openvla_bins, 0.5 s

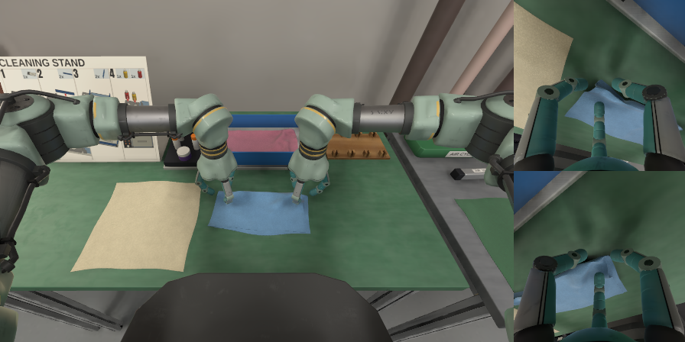R 123 55 636, 0 67 75, 50 65 -58, 40, tips 0 -29 147, 24 14 147, -24 14 147. L -95 54 638, 0 67 75, 50 -65 57, 41, tips 0 30 146, 24 -14 146, -24 -14 146. Base. Head 0 48. Camera 537, 0 -67 -75

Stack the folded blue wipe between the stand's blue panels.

128 122 132 128 128 128 79 128 128 128 128 128 128 128 128 128 128 122 132 128 128 128 80 128 128 128 127 129 128 128 128 128 128 128 128 128 128
